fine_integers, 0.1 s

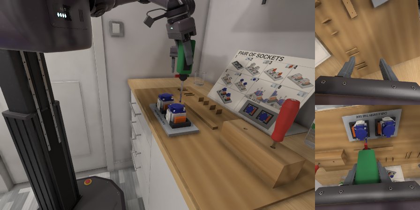R 497 73 247, 30 17 -94, -47 88 0, 42. L 464 356 151, 0 9 -100, -100 2 0, 60. Base. Camera 512 -476 317, -17 90 -41, 98 21 5
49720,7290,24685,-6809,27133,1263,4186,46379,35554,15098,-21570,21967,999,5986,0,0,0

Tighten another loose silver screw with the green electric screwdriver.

49739,7189,24566,-6807,27139,1254,3194,46400,35499,15136,-21571,21967,997,5986,-8,-1,1
